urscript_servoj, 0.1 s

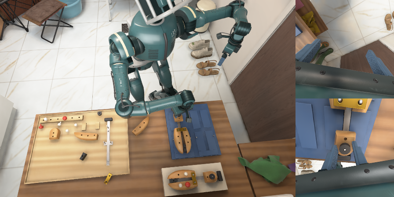R joints 76 26 -80 99 -101 96 78, 443 -68 833, 0 0 -100, -12 -99 0, 34. L joints 106 80 -83 128 -73 106 -107, 318 322 981, -1 0 -100, -39 92 0, 110. Torso joints 302. Base. Camera 666 -434 1756, -39 25 -89, 51 86 2
servoj([1.3335, 0.4451, -1.3910, 1.7264, -1.7684, 1.6803, 1.3672]) # right
rq_move(175) # right
servoj([1.8491, 1.3917, -1.4474, 2.2259, -1.2740, 1.8540, -1.8609]) # left
rq_move(0) # left
set_torso([0.302])
set_base([0.000, 0.000, 0.0000])

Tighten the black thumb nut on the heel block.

servoj([1.3562, 0.4467, -1.4196, 1.7268, -1.7537, 1.6566, 0.8583]) # right
set_base([0.000, 0.000, 0.0001])
